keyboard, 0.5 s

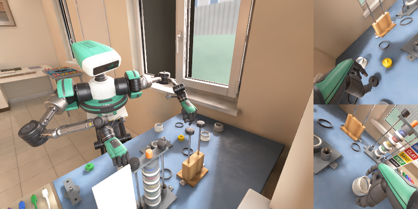R -183 546 560, 0 100 -1, 73 0 -69, 49, tips 15 3 124, 16 90 125, 6 43 74, -10 41 66, -21 39 60. L 171 516 862, 0 100 -1, -57 0 82, 12, tips 15 -28 124, 15 -66 125, 6 -43 74, -10 -40 66, -21 -39 60. Base. Camera 583, -2 41 91, 100 5 0

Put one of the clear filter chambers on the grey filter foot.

R> d1 f5 q1 x20 thumb 0 16 0 index 0 -17 0 middle 0 0 -2 ring 0 0 -3 little 1 0 -3
